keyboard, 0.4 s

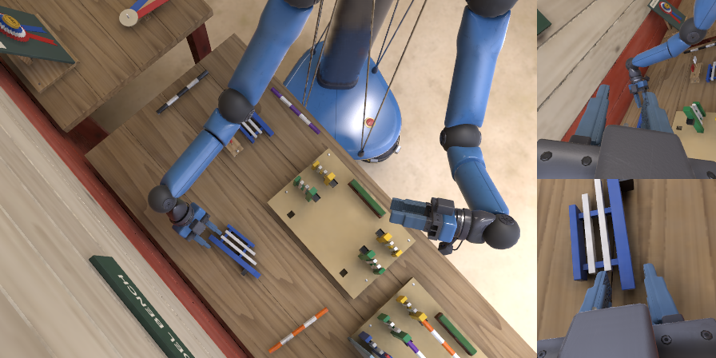R -165 1478 98, 51 76 -40, -62 0 -78, 40. L 288 1097 132, -97 12 22, 24 72 65, 40. Base. Camera 1506, 0 98 18, 100 0 0

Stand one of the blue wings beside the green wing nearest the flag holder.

R> d4 f6 s3 x37
